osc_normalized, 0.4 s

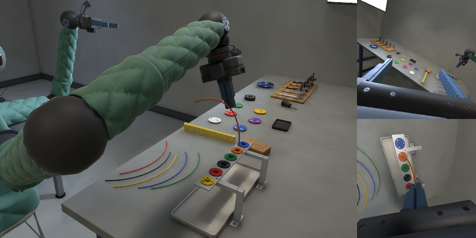R 469 -719 1128, -5 -38 -92, 16 -91 37, 3. L 706 59 1256, 47 -88 -7, -87 -48 15, 110. Camera -203 -1061 1408, 72 56 -41, 62 -78 2

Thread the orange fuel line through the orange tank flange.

[0.000, 0.000, 0.000, 0.000, 0.000, 0.000, 1.00, 0.000, 0.000, 0.000, 0.000, 0.000, 0.000, -1.00]
